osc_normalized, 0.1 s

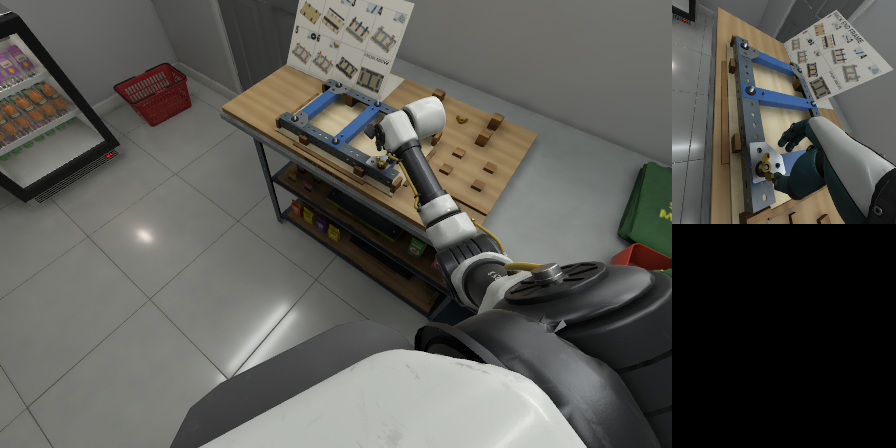R 544 -423 105, 0 0 -100, 98 -20 0, 38, tips 11 23 123, 24 76 125, 6 77 126, -10 40 66, -21 39 60. Base. Head -26 57. Camera 55 -36 709, 48 -23 -84, -44 -90 0

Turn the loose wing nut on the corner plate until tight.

[0.004, 0.036, -0.003, 0.001, -0.001, 0.056, 0.04, 0.004, -0.011, 0.001, 0.000, 0.000, 0.000, 0.000, 0.000, 0.000, 0.000, 0.000, 0.000, 0.000, 0.000, 0.000, 0.000, 0.000, 0.000, 0.000, 0.000]
